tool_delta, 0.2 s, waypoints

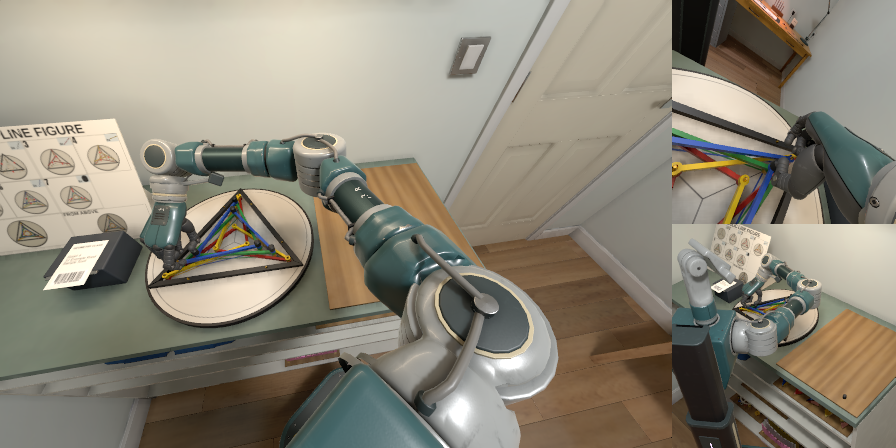R -345 459 267, -2 99 -12, -10 -12 -99, 10, tips 17 30 103, 17 67 108, 6 44 74, -10 40 66, -22 39 59. Base. Head -45 51. Camera 519, 0 78 63, 100 0 0

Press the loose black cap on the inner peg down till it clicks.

R501501508499501500504t501496505i500501499m500499499r500500500l500500500 B500500500 E501500
